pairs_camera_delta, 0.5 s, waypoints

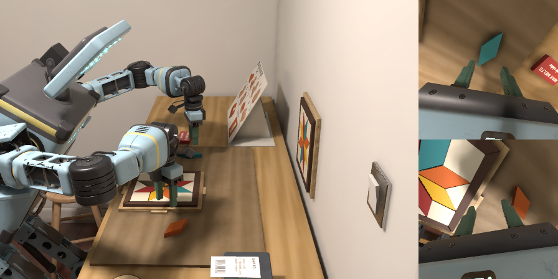R -128 178 1413, 2 92 39, 70 27 -66, 52. L -60 -4 1808, 0 92 39, -25 -38 89, 52. Base. Camera 1600, -1 -92 -39

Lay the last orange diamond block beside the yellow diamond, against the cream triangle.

R: position x=+31 y=+38 z=-68 rotation rx=+0.0 ry=+13.6 rz=+5.9 | L: position x=+0 y=+0 z=+0 | base forward=+0 left=+0 turn_left=+0.0
